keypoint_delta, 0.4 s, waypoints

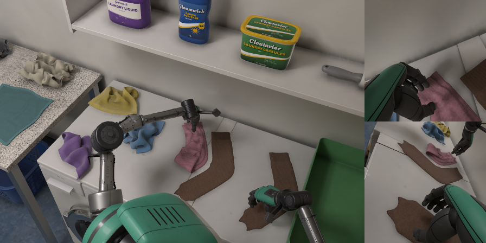R 277 1165 678, -1 100 1, -61 -1 79, 49, tips 15 15 124, 21 78 126, 4 79 125, -12 79 121, -27 81 109. L 56 1163 1085, 0 100 0, -9 0 -100, 32, tips 15 -24 124, 20 -70 125, 4 -70 125, -12 -71 122, -27 -73 109. Base. Camera 2066, 0 72 69, 100 0 0

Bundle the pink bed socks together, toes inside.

R500501500503499496497499503t500500500i500501500m500500500r500500500l499499500 L502522520502499505498499496t500500500i500499500m500500500r500501500l500500500 B500500500
